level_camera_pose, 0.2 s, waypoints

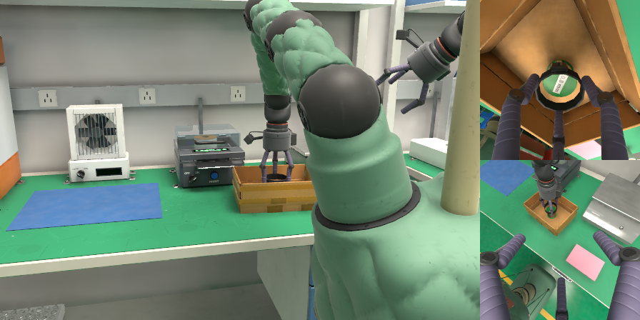R 372 115 1070, -56 66 50, 30 -40 87, 102. L 110 387 1233, 0 100 -1, 1 1 100, 70. Camera 463, 0 26 97, 100 0 0
R593529517444566550530460587102 L527597558500600499501501600070

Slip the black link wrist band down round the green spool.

L527599558500600499501501600060
